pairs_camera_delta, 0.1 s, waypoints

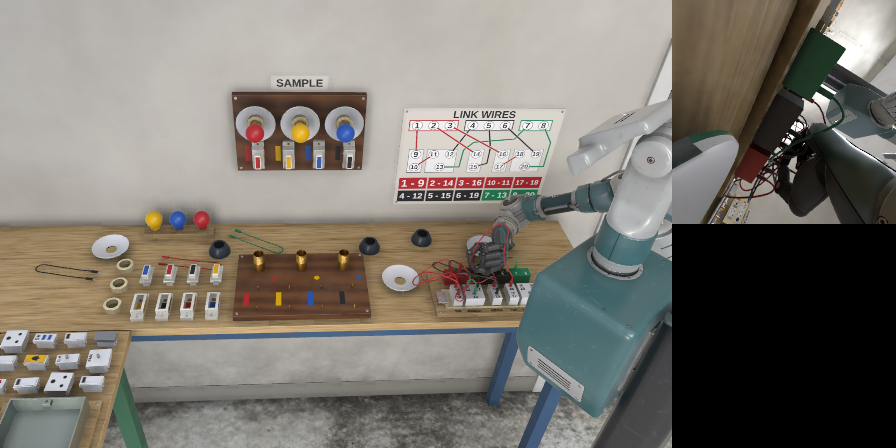R 332 101 1482, -94 31 -14, 31 60 -74, 0, tips 17 39 106, 19 52 108, 7 45 63, -10 42 56, -22 41 51. Base. Camera 1916, 3 -78 -63

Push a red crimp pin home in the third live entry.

position x=+0 y=+4 z=+3 grip=+1 thumb thumb_x=+4 thumb_y=+26 thumb_z=-21 index index_x=+6 index_y=-25 index_z=-21 middle middle_x=+0 middle_y=+0 middle_z=+0 ring ring_x=+1 ring_y=+0 ring_z=+0 little little_x=+1 little_y=-1 little_z=+1 | base forward=+0 left=+1 turn_left=+0.0
